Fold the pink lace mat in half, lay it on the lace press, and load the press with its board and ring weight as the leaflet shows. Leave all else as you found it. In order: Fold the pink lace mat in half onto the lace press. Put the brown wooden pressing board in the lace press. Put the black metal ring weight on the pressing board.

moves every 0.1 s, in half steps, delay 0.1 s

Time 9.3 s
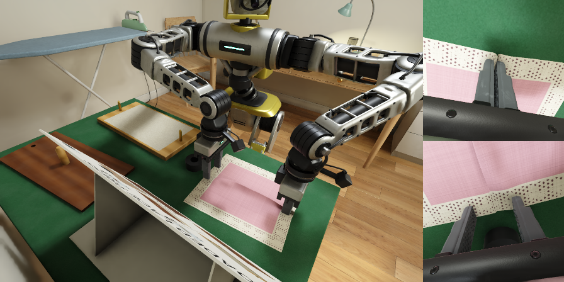C536 R503617370500600500445500416047e453548420 L550619339500600499445499417002e612541369

R500518498
R500512500
hold
R500510500500500500490
R500510500500500500490
R500510500500500502490
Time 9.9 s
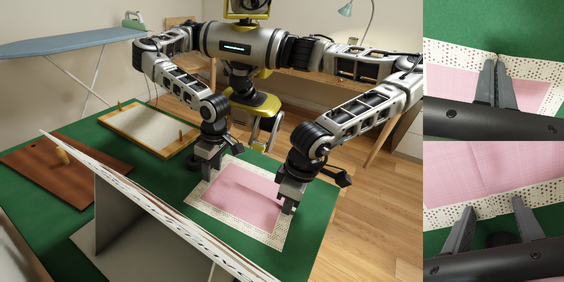C536 R503619370500600500446500416045e453549420 L550619339500600499445499417002e612541369

R498510500500500502493
hold
hold
R498510498500502500490
R498510498500502500490
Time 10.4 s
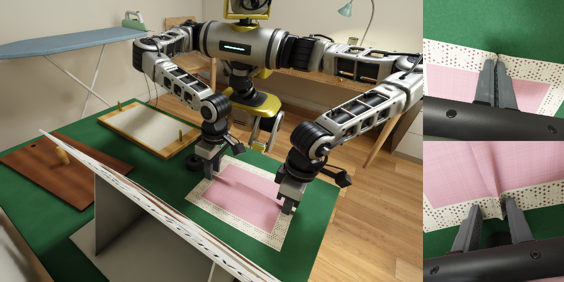C536 R503619370500600500446500416031e454549420 L550619339500600499445499417002e612541369

R498510500500500500494
hold
hold
hold
R496510500500500502492
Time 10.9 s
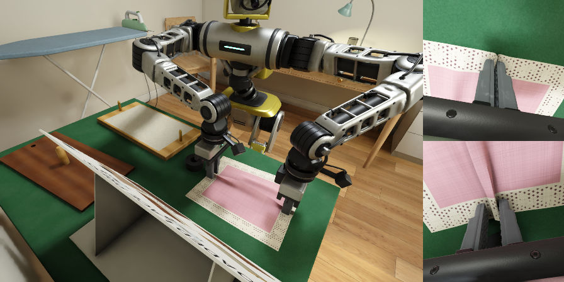C536 R503619370500600500445500416016e453549420 L550619339500600499445499417002e612541369

R496510500500500502492
R496510500500500500495
hold
hold
hold
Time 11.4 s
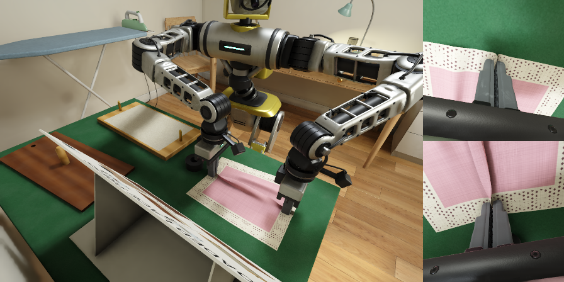C536 R503619370500600500446500416002e453549420 L550619339500600499445499417002e612541369

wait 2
R498490500 L500486502
R498466498 L500462502
R502434498 L502432498
R504412500e502446502 L504412498
R504400498 L504404498
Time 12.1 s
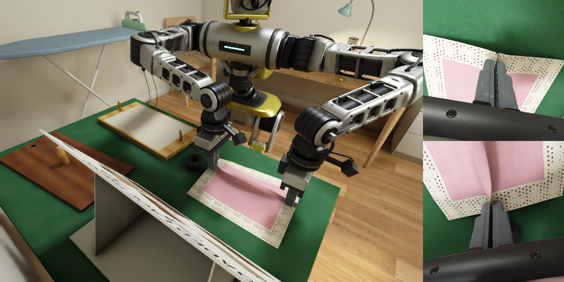C536 R503609370500600500445500416002e453545420 L551609339500600499445500417002e613539370

R504396498 L504400498
R502396500 L502398498e501466508
R498398502 L496398502e492462505
R479406514 L477406514e480462498
R456420528500502500500 L454422526e467462493
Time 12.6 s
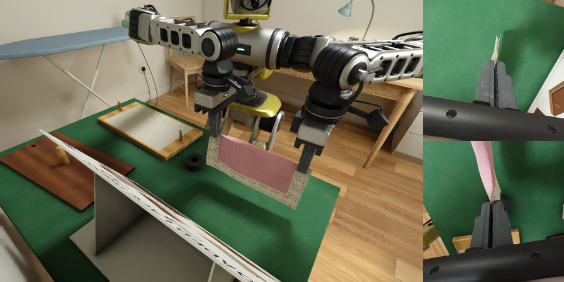C536 R503581370500600500446500416002e454530422 L550581339500600499445499417002e615531373

R431450542 L431450540e453464486
R418476551 L418476549e442470482
R412492553502502500500 L410494551500502500500e434470483
R410500553 L410500553
R410502555 L410502553
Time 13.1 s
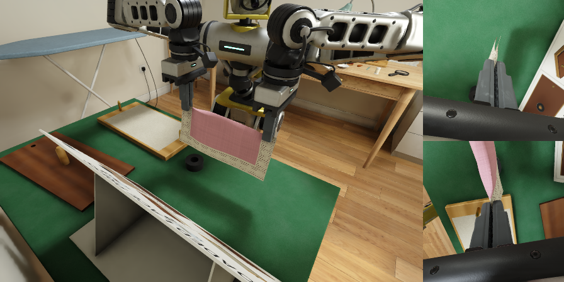C536 R483571382500600499444500417002e436524434 L530571351500600499444500417002e601522369

R412502555500502502500 L408502553502502502500
R412502555 L408502553e417480494
R410502555502502500500 L410502553e414478501
R410502555 L410502551e412484505
R410502555 L410502553500502500500e410490509
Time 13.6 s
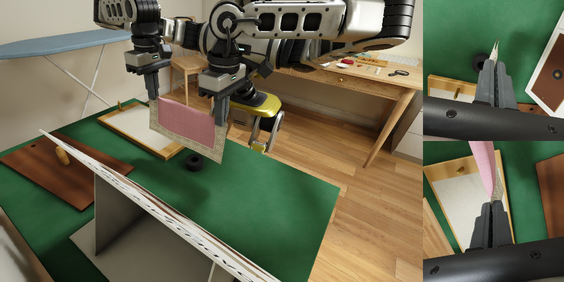C536 R458571397500600499443500418002e418527453 L504571365500600500443500418002e579516367

R412502555 L410504553e409492515
R412504555500502502500 L410506553500502502500e409496519
R410510555 L410510553500502502500e410502525
R412516553500502500500 L410516551e410508529
R412520553 L412520551e410512535
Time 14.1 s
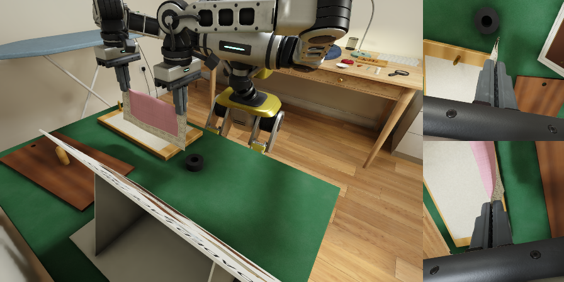C536 R433573412500600499442499418002e408532476 L479573380500600500442500419002e553515371

R414522553502502500500 L414522551500502502500e413518539
R416524553 L416524549e417524543
R422524548 L419524546e422524548
R437520539500502502500 L435520537
R456514528 L454514526498502500500
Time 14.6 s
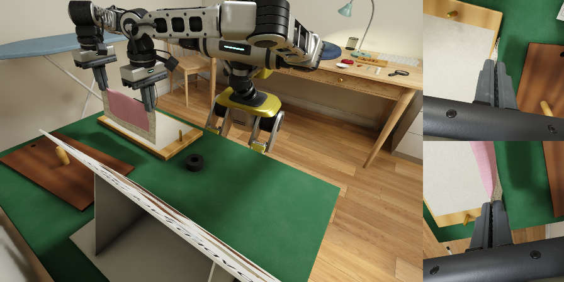C536 R411579426500600500441500419002e406539495 L456580393500600500441500419002e529520382

R477506514 L477506512
hold
R500500498 L502500498500500502500
hold
L500500500
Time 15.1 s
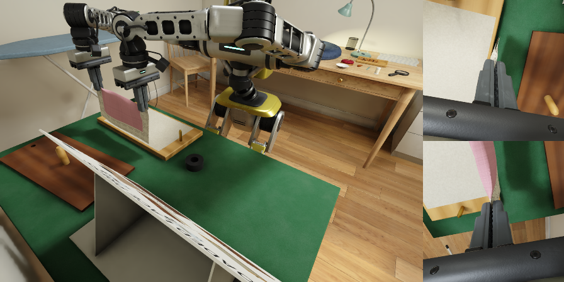C536 R406581429500600500441500419002e406540499 L452581395500600500441500420002e523523387

hold
hold
hold
hold
hold
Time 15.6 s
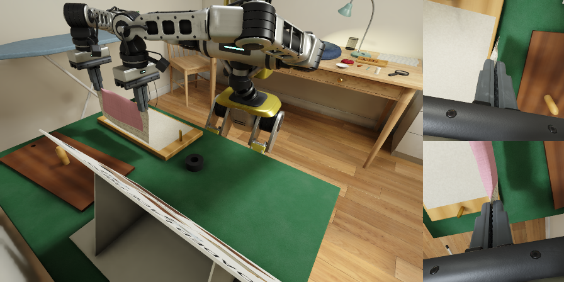C536 R406581429500600500441500419002e406540499 L452581395500600500441499420002e523522387

hold
R509516511 L509516511
R518534523 L518534523
R525546534500500498500 L523544532502498500500
R529550540 L527548538
R532550544 L534550544e507500491
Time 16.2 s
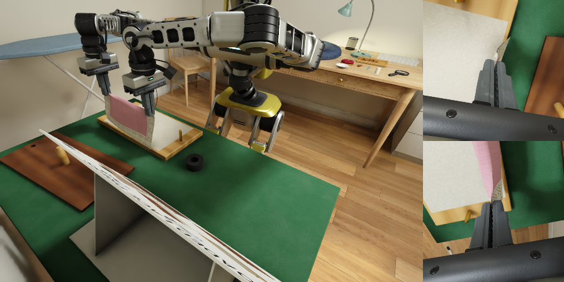C536 R410588434500600500441500419002e406543504 L456588401500600500441500419002e525524385

R534550546 L536552545
R534552546 L534550546
R534552546 L534550546
R534550546 L534550546
R534550546 L534550546e492506505
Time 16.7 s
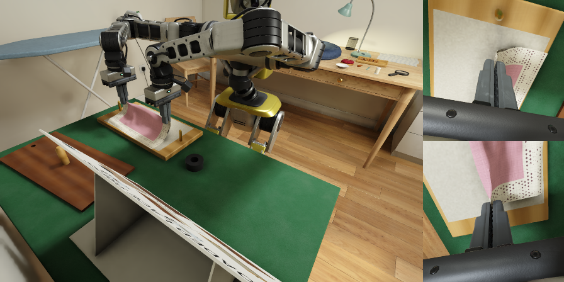C536 R420603447500600500441500419002e410548517 L465602414500600500441500419002e526525383

R531546542 L531546542e489504509
R527540536 L527540536
R522530530 L522530530
R518520523500500500528 L518518523500500498528
R509508511 L509508511
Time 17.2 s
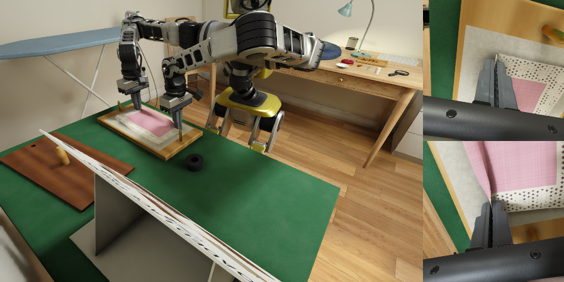C536 R427613457500600500441500419007e415549527 L472613424500600500441500419002e524527384

R502502504 L502504504
hold
hold
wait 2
R500478500 L502476500
R500452502 L502450502
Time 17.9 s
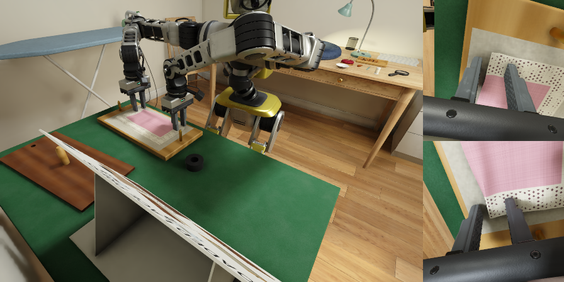C536 R428614458500600500441500419030e416549528 L473614425501600500441500419030e523527385

R502428498 L506428498e524458496
R497418490500502500524 L515416491e535452491
R487434465498510498500 L536428467e556460474
R475462440498518496500 L558454443e573472458
R468486422498520494500 L569476430e584482451
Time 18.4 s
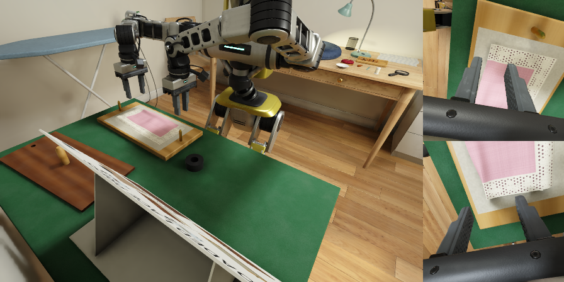C536 R426597455500600498438499421054e414548526 L477596422500600500441500419030e532517382

R467500418496522494500 L572488426e589492453
R466506418496522496500 L572492424e595498456
R466506418496522498500e481486431 L572492424e599500462
R466504418494522496500e485486433 L574492424e602504470
R465504416494522496500e489490435 L574492426e603508478
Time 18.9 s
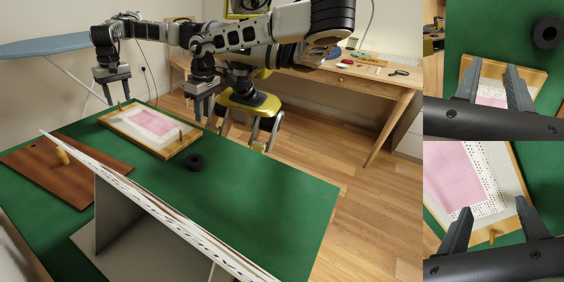C536 R418596433505600495423501436054e407545507 L497591402500600500441500419030e558515369

R465506416494522498500 L572492426e603512484
R464506419494522498500 L572492424e602516492
R464506419494522498500 L574492424e600518500
R464506419494524498500 L574492426e595524505
R465504416494524498500 L572492426e589522511
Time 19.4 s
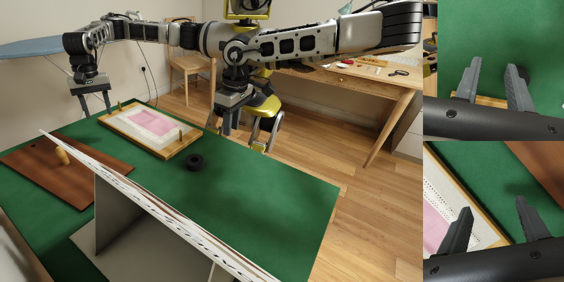C536 R408597410506599489412500453054e405543488 L517589381500600500441500419030e586519366

R463504417494522498500 L572494424500500500500e584524518
R464506419494522498500 L572492424e576526520
R464506419492522499500 L572492426
R466506424492520501500 L567492431
R469506434494518500500 L559494439
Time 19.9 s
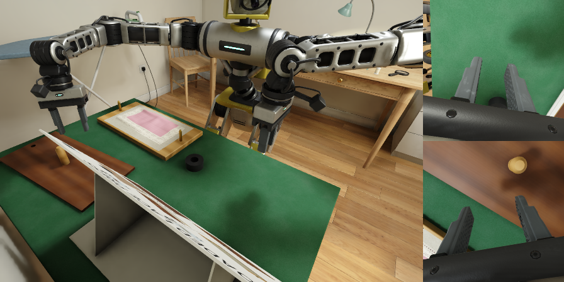C536 R399598387506598483404501473054e408544468 L538587361499600501441500419030e609526371

R476502450496514500500 L545494454
R485502467498510500500 L530496470
R491502485498504502500 L513498485
R496502494
hold
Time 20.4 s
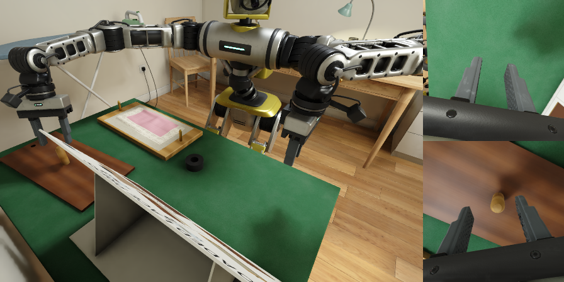C536 R393599375504598480401500484054e413545455 L549586350500600501441500419030e617531374

hold
L500500500
hold
R500512502
R498532502
R496548500
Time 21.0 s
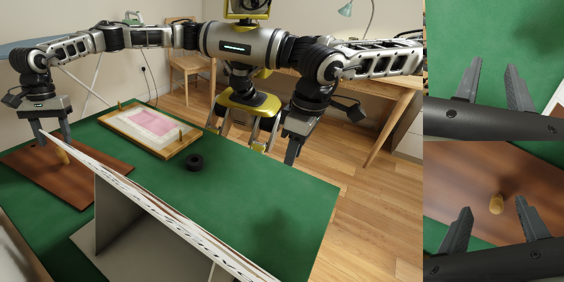C536 R393600375503598479401500484054e413545456 L549586350500600500441500419030e616531374

R496556500
R500552500
R500544500
R500528500
R500512500
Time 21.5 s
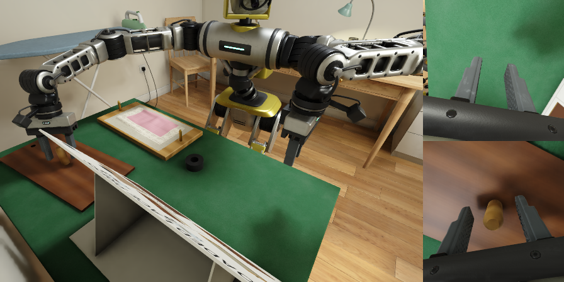C536 R393613375503598479401500484054e413552455 L549586350500600500441500419030e616531374

R500502500
hold
R500500500500502500460
R500500500500502500460
R500500500500500500460
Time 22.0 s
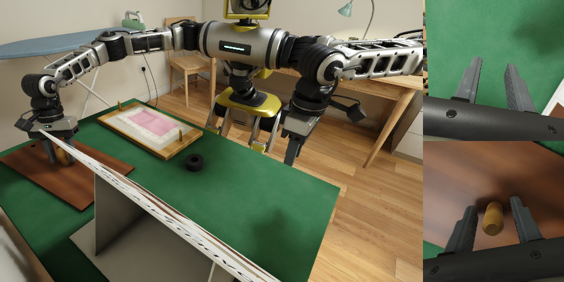C536 R393615375503598479401500485027e414552455 L549586350500600500441500419030e616531374

R500500500500500500480
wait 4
R500478500
R500452500
R506424506
R515412515
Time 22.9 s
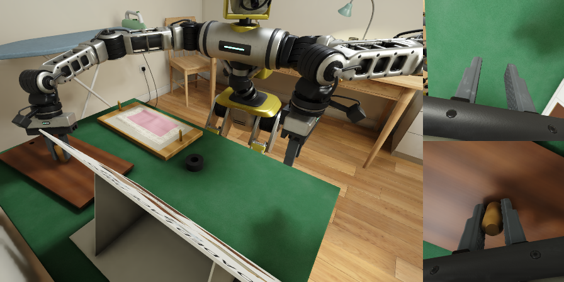C536 R393610375503598479401500485021e413550455 L548586350500600500441500419030e616531374

R535430539500502500500
R557460562500504498500
R568486573500506498500
R570496575500506498500
R572500577502506500500e488492571
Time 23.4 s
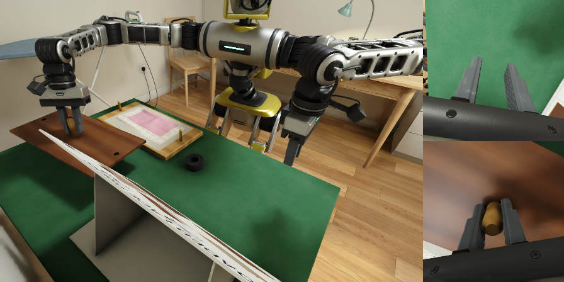C536 R404596388502598479401500488021e407543471 L548586350500600500441500419030e616531374

R572500577502506500500
R572500577500504498500
R570502577500504498500
R572500577502506498500
R572500575502506500500
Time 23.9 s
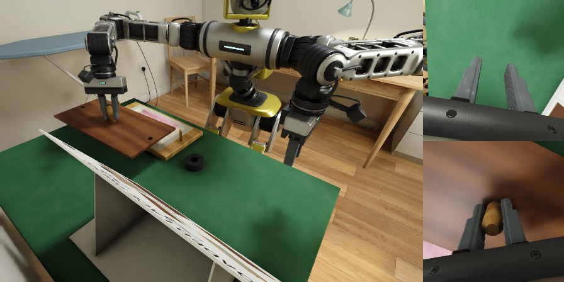C536 R423596409501598478400500493021e405543491 L548586350500600500441500419030e616531374

R568500571500504500500
R561500565500504498500
R548500550
R533502536502502500500
R518502519
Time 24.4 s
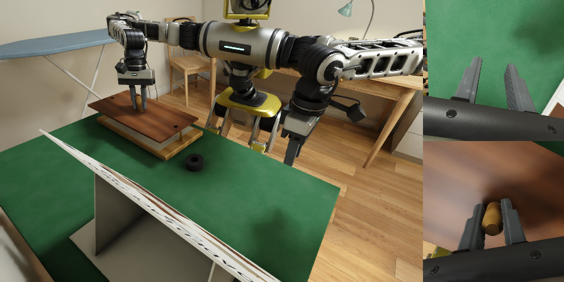C536 R440596427500598478400500498021e406545502 L549586350500600500441500419030e616531374

hold
R500498500500500498500
hold
hold
R502508498
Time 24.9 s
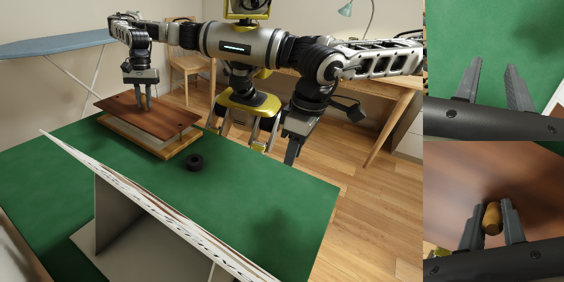C536 R442596429501598479400500499021e406545503 L549586350500600500441500419030e616531374

R502516498e500494498
R502520500e500498498
R502520500
R500528502
R500532500
